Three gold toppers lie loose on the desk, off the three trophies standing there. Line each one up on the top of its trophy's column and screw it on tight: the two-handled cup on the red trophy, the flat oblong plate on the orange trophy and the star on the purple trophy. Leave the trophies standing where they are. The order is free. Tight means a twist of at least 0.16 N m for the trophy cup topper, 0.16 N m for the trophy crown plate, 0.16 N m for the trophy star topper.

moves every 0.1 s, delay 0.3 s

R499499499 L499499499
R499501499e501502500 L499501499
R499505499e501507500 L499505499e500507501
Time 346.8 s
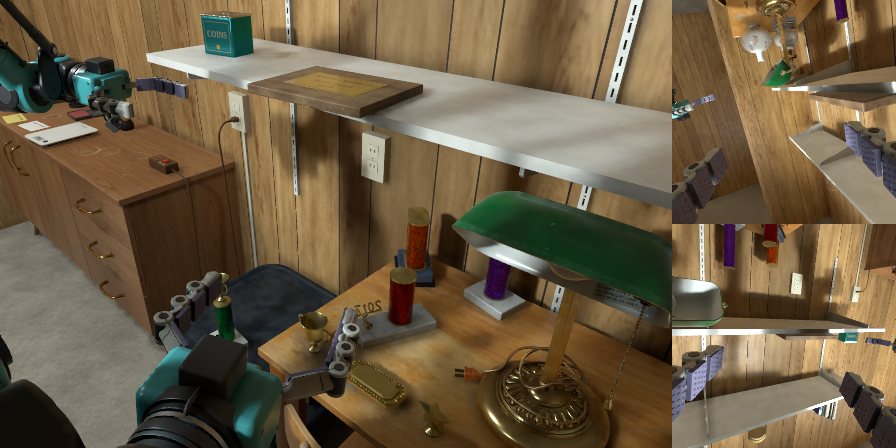C529 R488570341525507597404487526116e435486305 L427558459588507454547500589116e360491411

R499512499e500514500 L499512499e500514501
R499520499e502521499 L499520499e500522501
R499527500e507527495 L499527499e501527504
R500532499e508529495 L500532500e501530506
R500532499e506530496 L500531500e501530505
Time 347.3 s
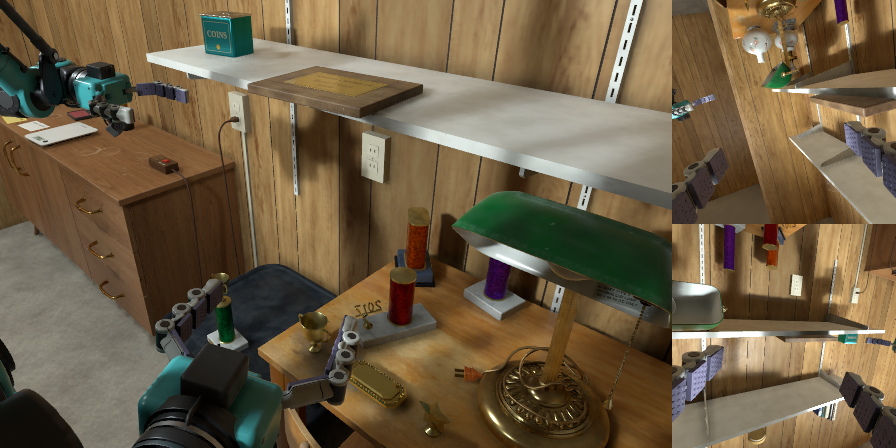C529 R488573341525507597404487526116e435488305 L427561459588507454547500589116e360493411

R500529499e502529499 L500528499e500529502
R499528500e500528501 L499527499e500528501
R499528499e500528501 L499528499e500529501
R499527499e499528501 L499527499e500529501
R499528499e500528500 L499528499e500529501
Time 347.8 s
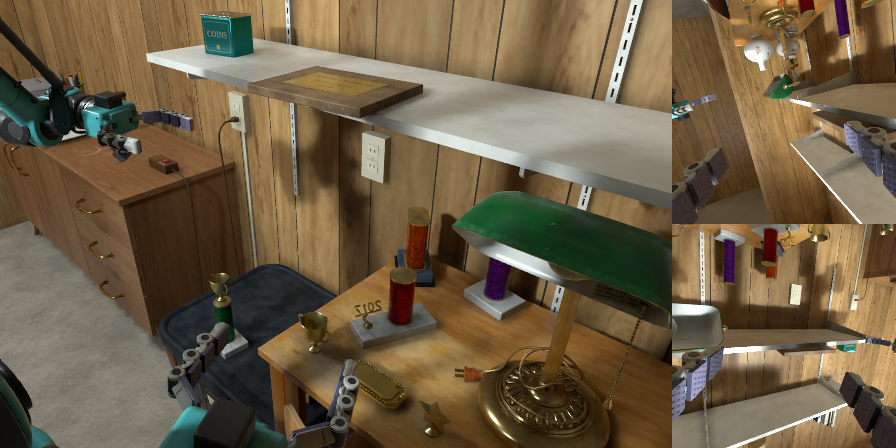C529 R488586341525507597404487526116e438500303 L427574459588507454547500589116e360505412

R499527499e499528501 L499526499e500528500
R499527499e500528501 L499527499e500528501
R499526500e500528501 L499526499e500528500
R499523500e495526504 L499522499e500527498
R499516500e492521506 L499516499e500521496
